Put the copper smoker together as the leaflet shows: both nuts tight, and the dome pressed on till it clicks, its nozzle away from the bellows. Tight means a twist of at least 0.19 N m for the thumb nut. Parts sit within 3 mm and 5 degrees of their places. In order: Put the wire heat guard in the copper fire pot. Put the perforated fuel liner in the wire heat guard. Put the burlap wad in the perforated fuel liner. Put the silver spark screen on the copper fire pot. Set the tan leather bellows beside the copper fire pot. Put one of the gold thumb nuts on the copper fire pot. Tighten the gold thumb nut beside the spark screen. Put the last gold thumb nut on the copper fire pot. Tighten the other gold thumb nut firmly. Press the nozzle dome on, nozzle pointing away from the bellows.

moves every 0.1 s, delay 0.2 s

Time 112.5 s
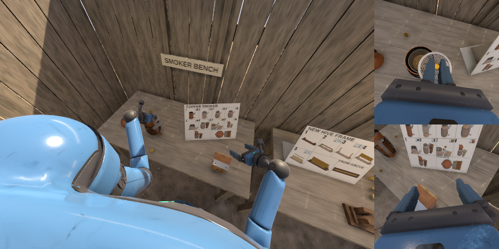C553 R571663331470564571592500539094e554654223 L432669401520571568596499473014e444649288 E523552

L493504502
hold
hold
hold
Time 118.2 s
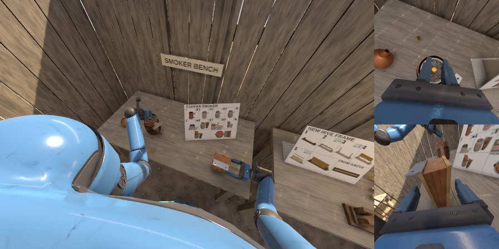C552 R559701322409510541542509590088e573647247 L427670410512571569598500482026e443647295 E523552

R486505507500500500500
R494502504
R498501501
hold
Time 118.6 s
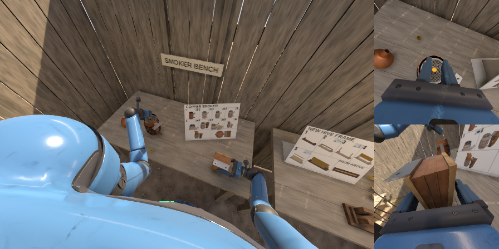C552 R552704326409510541542509590088e572646250 L427670410513571569598500482026e443647295 E523552

R500500499500500500460
R500499500500500500460
R500500500500500500460
hold
R501500500500500500460
R501499500500500500460
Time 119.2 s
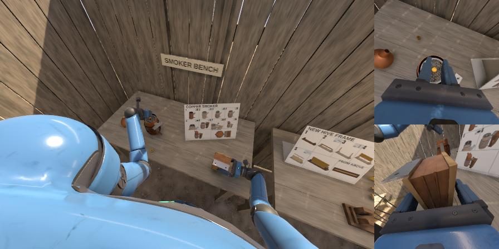C552 R552704326409510541542509590075e572646250 L427670410513571569598500482026e443647295 E523552

R500499500500500500490
R500499499500500500490
R500499499500500500490
hold
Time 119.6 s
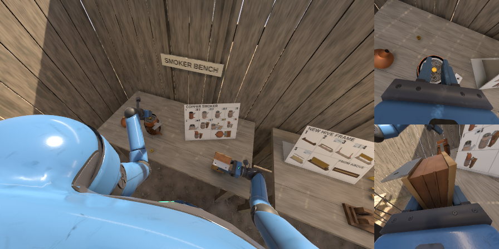C552 R552704326409510541542509590058e572646250 L427670410513571569598500482026e443647295 E523552

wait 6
R500499500
hold
hold
R500492500 L505499496500501500500
R500485500 L511499491499503501500
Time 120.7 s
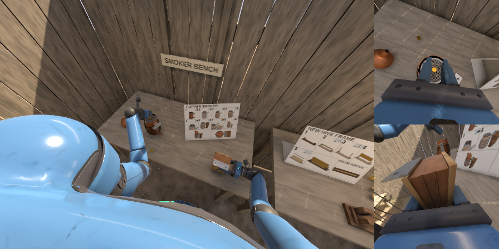C552 R552704326409511541542509590058e572646250 L427670410513571569598500482026e443647295 E523552

R502476497500501500500 L520499483497507501500
R506466492 L530498476496510502500
R510455486501502501500 L539498469496513502500
R513446483501503501500 L546497464496516501500
